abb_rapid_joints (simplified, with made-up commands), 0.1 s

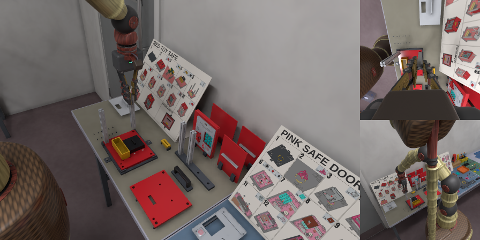R joints -15 2 37 95 0 45 -75, 523 135 993, 0 -1 -100, 100 0 0, 15. Torso joints 233. Base. Camera 207 -564 1514, 48 60 -63, 81 -58 7
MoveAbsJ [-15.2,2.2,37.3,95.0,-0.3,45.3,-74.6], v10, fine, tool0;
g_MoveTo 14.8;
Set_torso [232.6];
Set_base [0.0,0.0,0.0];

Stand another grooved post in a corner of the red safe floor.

MoveAbsJ [-15.3,2.6,37.8,95.0,0.2,44.2,-74.4], v80, fine, tool0;
g_MoveTo 0.0;
Set_base [0.1,-0.1,0.0];
